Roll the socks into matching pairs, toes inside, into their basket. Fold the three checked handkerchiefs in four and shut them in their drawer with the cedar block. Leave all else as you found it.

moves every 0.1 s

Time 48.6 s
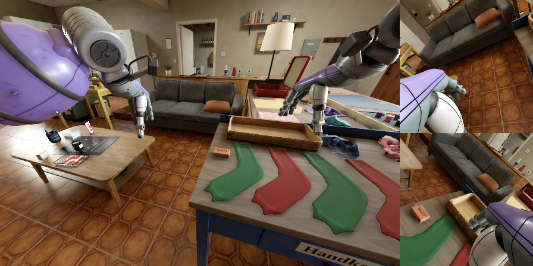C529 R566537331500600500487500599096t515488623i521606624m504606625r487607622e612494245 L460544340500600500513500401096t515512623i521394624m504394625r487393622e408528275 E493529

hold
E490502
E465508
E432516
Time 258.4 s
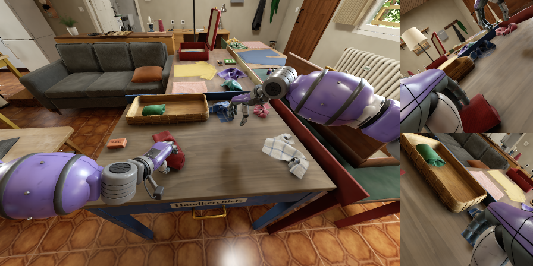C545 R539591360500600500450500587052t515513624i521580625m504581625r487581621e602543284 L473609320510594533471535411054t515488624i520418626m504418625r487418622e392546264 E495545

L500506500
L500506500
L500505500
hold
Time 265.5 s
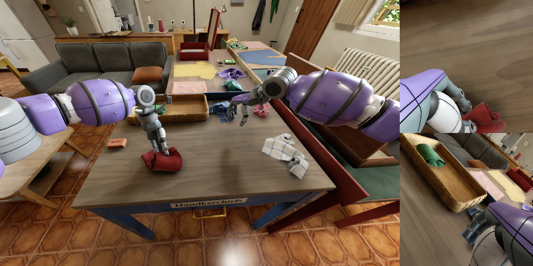C545 R539591360500600500450500587052t515513624i521580625m504581625r487581621e602543284 L468605326540556428527417451004t515466624i522447625m504447625r488452621e416538287 E495545

L491497496501492501500
L490500497500491500500
L489503498499489499500
L489504498499489499500
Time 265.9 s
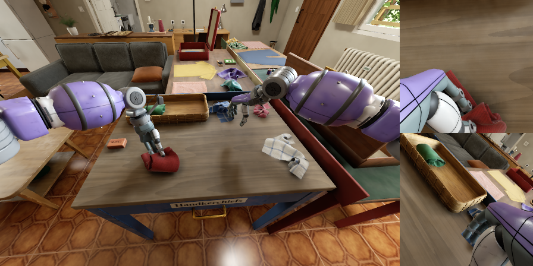C545 R539591360500600500450500587052t515513624i521580625m504581625r487581621e602543284 L464606325551556435535417456004t515466624i522447625m504447625r488452621e410538283 E495545

L490504498499489500500
L494503499499493500500
L498501500
hold
hold
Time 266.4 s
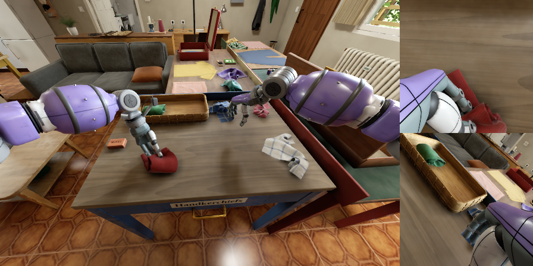C545 R539591360500600500450500587052t515513624i521580625m504581625r487581621e602543284 L462606325556556439538417459004t514466624i522447625m504447625r488452621e407538281 E495545

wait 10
L499499501t502483494i499508497m500504498r500499500
L499498501500501500500t501496498i499496500m499493500r499490502
L499498502t501514500i499480500m500482500r499472502
L499498502500501500500t501523500i499472500m500473500r499469501
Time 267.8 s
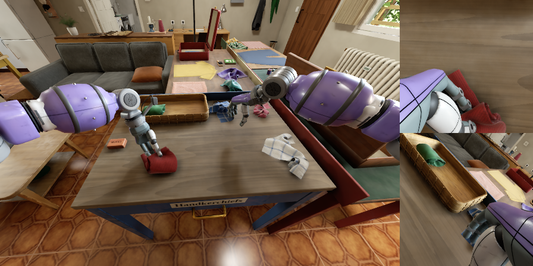C545 R539591360500600500450500587052t515513624i521580625m504581625r487581621e602543284 L462606325556556439538417459011t515466624i521441626m504439625r487441623e407538281 E495545

L498498501500501500500t500526500i500474499m500477499r501478499
L499498501500501500500t500514500i500487500m500487500r501489498
L499498502500501500500r501495499
L499498502500502500500
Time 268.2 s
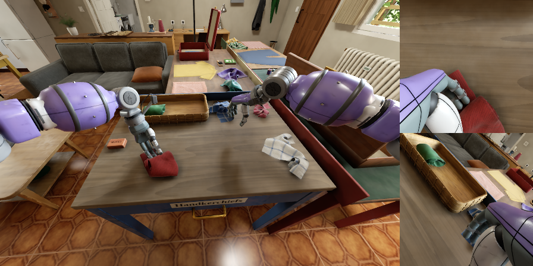C545 R539591360500600500450500587052t515513624i521580625m504581625r487581621e602543284 L461605326555556438537417458057t515490624i521417626m504418625r488418622e407538281 E495545

L497496503502501501500t500499500i500501500m500499500r500499500
L496494505503500503500
L495493505503500503500
L495492505504500503500e498490499
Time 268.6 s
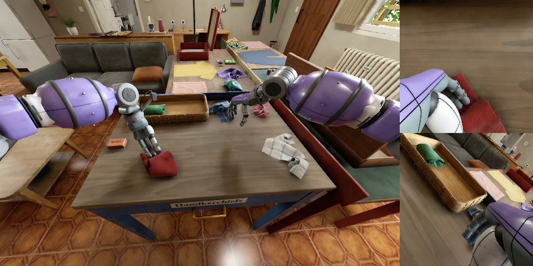C545 R539591360500600500450500587052t515513624i521580625m504581625r487581621e602543284 L460603327553559439539419456056t515489624i521418626m504417625r488417622e407536281 E495545

L495492506504500503500m500501500
L496493505504500503500
L498492502506500505500
L500490499508500508500
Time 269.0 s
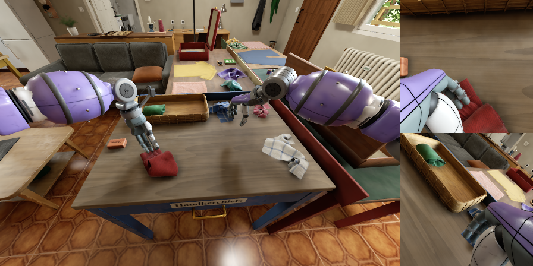C545 R539591360500600500450500587052t515513624i521580625m504581625r487581621e602543283 L458600330549567444544426449056t515489624i521418626m504418625r488417622e406532281 E495545

L502489498510500509500
L502490498510500508500
L502490498510500508500
L502490498510500509500
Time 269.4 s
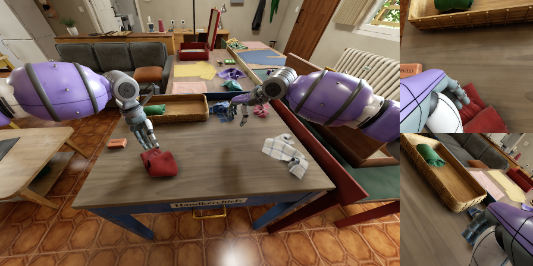C545 R539591360500600500450500587052t515513624i521580625m504581625r487581621e602543284 L458596329539580455552440439056t515489624i521418626m504418625r488417622e404527279 E495545

L504493496510503508500
L505495494510506507500e499489498
L506497493511507507500
L506497492511507507500
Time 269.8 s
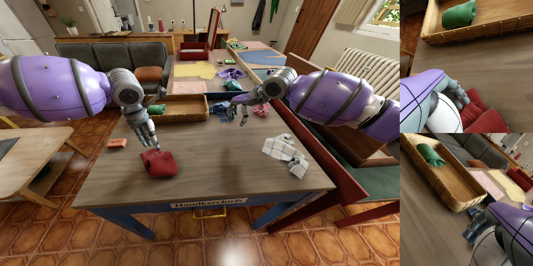C545 R539591360500600500450500587052t515513624i521580625m504581625r487581621e602543284 L459593327527590467554457427056t515489624i521418626m504418625r488417622e403522278 E495545

L506497492510508507500
L505497493510507507500
L506497493510507507500
L506497492511507507500
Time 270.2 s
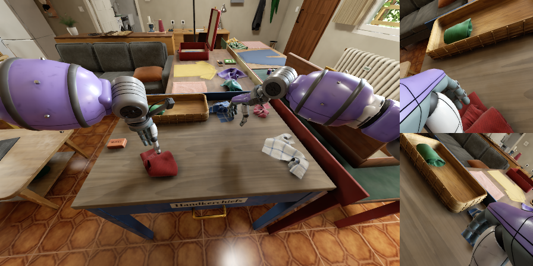C545 R539591360500600500450500587052t515513624i521580625m504581625r487581621e602543284 L461592325514597479549475416056t515489624i521418626m504418625r488417622e403520277 E495545

L506498492511508507500
L505498493510507506500
L504498496506504504500e504494502
Le504496502
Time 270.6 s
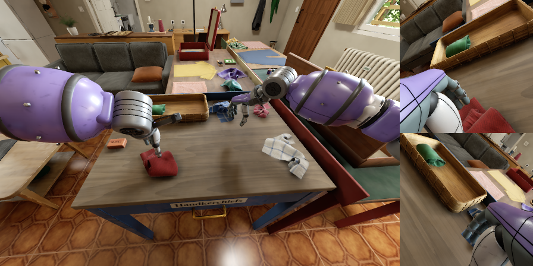C545 R539591360500600500450500587052t515513624i521580625m504581625r487581621e602543284 L463591323504600492542492410056t515489624i521418626m504418625r488417622e404518278 E495545

hold
hold
hold
hold
L501504492506502503500t500502500i500498500m500498500r500498500
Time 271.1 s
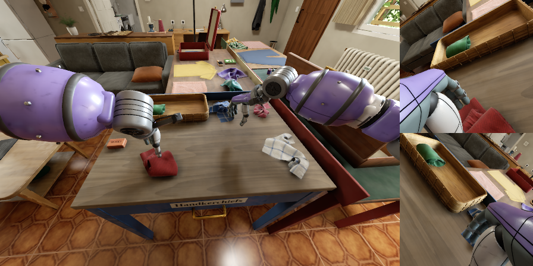C545 R539591360500600500450500587052t515513624i521580625m504581625r487581621e602543284 L463591322504600492542491410056t515489624i521418626m504418625r488417622e404518278 E495545

L502508484512504505500
L504509481514505506500m500498500
L504509481514505506500
L504509482514505506500
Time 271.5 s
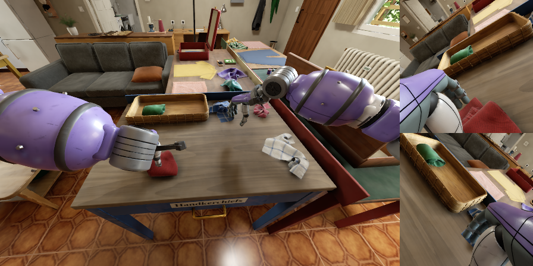C545 R539591360500600500450500587052t515513624i521580625m504581625r487581621e602543284 L464594316495599512536513408059t515490624i521416626m504416625r488415622e406521280 E495545

L504510483513504505500e515511512
L503512489510502503500e514511511
L502513494507501502500e512515508
L501514498505500502500
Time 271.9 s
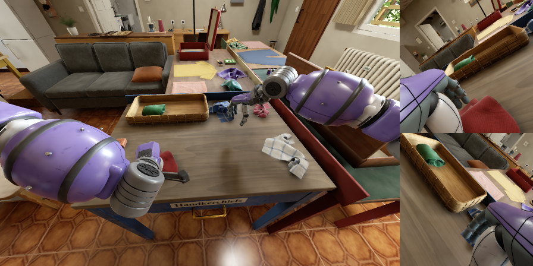C545 R539591360500600500450500587052t515513624i521580625m504581625r487581621e602543284 L465599311491596528531529410059t515491624i521416626m504416625r488415622e411527284 E495545

L500515498505500502500
L500514498505500502500
L501513498505500502500
L500511499
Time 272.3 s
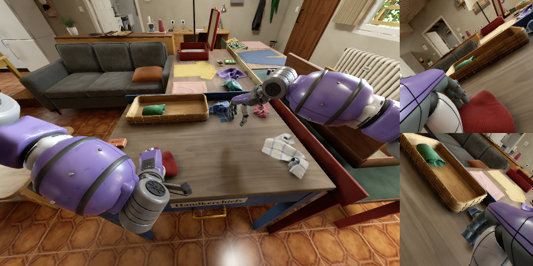C545 R539591360500600500450500587052t515513624i521580625m504581625r487581621e602543284 L465605311488593534530536412059t515491624i521416626m504416625r488415622e415534286 E495545

L500507500
L500506500
L500506500e503501502
L500505500
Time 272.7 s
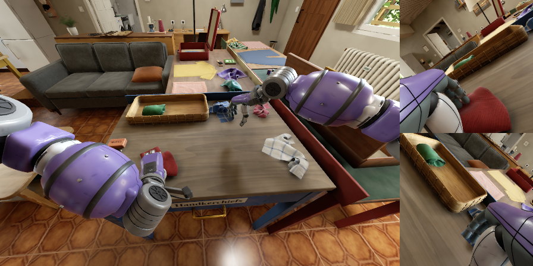C545 R539591360500600500450500587052t515513624i521580625m504581625r487581621e602543284 L465608311488593535530538412059t515491624i521416626m504416625r488415622e416536287 E495545

L500505500
L500505500
L500505500
hold
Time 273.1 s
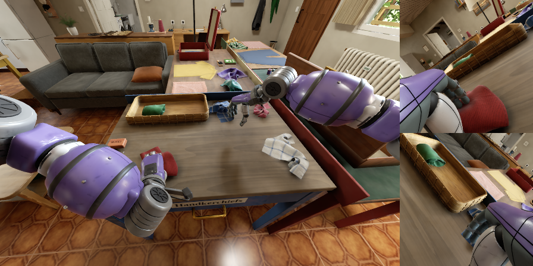C545 R539591360500600500450500587052t515513624i521580625m504581625r487581621e602543284 L465610311488593536530538412060t515491624i521416626m504416625r488415622e417537287 E495545

L500502500
L500501500
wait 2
L500501501t500496500i500503500m500503500r500503500
Lt500494500i500504500m500505500r500505500
L499502502i500504500m500505500
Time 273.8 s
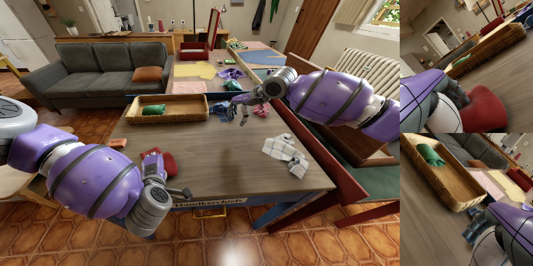C545 R539591360500600500450500587052t515513624i521580625m504581625r487581621e602543284 L465611311488593535530537412052t515486624i521419626m504419625r488419622e416537287 E495545

L499501502t500495500i500505500m500505500r500505500e496505497
L499501502t500496500i500505500m500505500r500505500e494506496
L499501502i500505500m500505500r500505500e494506496
L499501502t500497500i500506500m500505500r500505500e496504497
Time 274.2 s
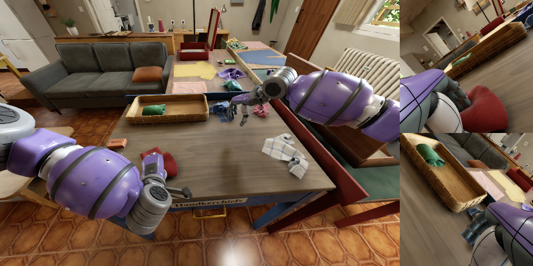C545 R539591360500600500450500587052t515513624i521580625m504581625r487581621e602543284 L465611312488593535530537412044t515482624i521424626m504424625r488424622e415540286 E495545

Lt500497500i500506500m500505500r500505500
L500500502t500496500i500506500m500505500r500505500
L499501502t500496500i500506500m500506500r500505500
L499501502t500496500i500506500m500506500r500505500
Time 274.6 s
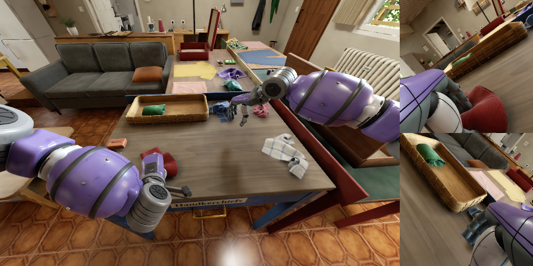C545 R539591360500600500450500587052t515513624i521580625m504581625r487581621e602543284 L464612313488593535530538412032t515478624i521431626m504430626r488430622e414540285 E495545

L499501502t500496500i500507500m500506500r500505500
Lt500496500i500507499m500506499r500505500
L500501502t500496500i500507499m500506499r500505500
L499501502t500496500i500507500m500506500r500505500
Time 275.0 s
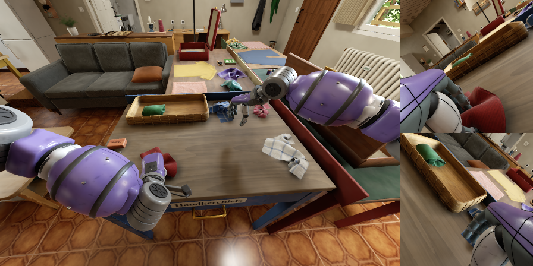C545 R539591360500600500450500587052t515513624i521580625m504581625r487581621e602543284 L464612314488593536530538412022t516474624i521438625m504436625r488436622e414540285 E495545

L499501502t499495500i500505500m500505500r500505500
L499502501t499495500i500506500m500505500r500505500
L499502501t499495500i500507500m500506500r500506500
L499502502t500494500i500507500m500506500r500506500
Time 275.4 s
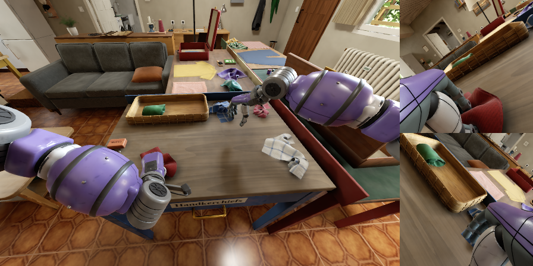C545 R539591360500600500450500587052t515513624i521580625m504581625r487581621e602543284 L464612314488593536530538412014t515471625i521443627m504440626r488442622e413540285 E495545

Lt500493500i500509499m500507499r500506500
L499503501t500492500i500509498m500508499r500506499
Lt500496499r500506499
Lt500491498i499507498m500503499r500507499
